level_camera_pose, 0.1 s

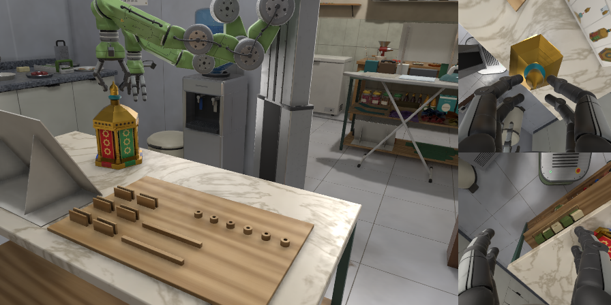R -390 315 1506, 0 100 0, 42 0 -91, 126, tips 18 -74 147, 18 74 147, -18 74 147, -18 -74 147. L -391 226 1211, 1 100 0, -95 0 -30, 38, tips 19 27 147, 18 -27 147, -18 -26 146, -18 26 146. Base. Camera 1315, 1 35 94, 100 -3 0
R402579627500600500542500409126t500500500i500500500m500500500r500500500 L402556553501600500405500470038t500500500i500500500m500500500r500500500 B500500500

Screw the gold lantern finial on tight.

L400556551500600500432500427038
